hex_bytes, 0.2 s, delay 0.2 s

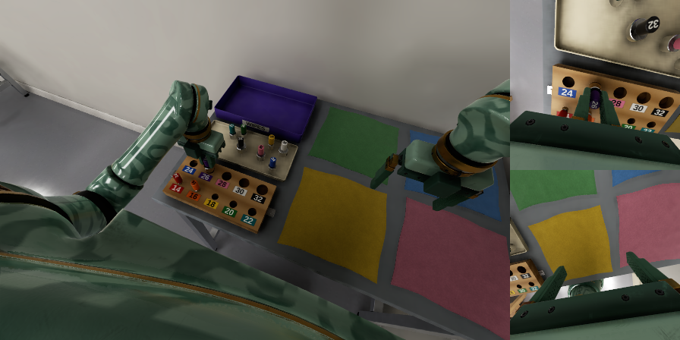R 305 397 185, 0 100 0, 92 0 -40, 110. L -134 509 335, 0 100 -1, 92 0 -39, 18. Base. Camera 578, 0 86 52, 100 0 0

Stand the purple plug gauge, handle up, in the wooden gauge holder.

8008008008008008000007FF80283C800800800DDC800800800
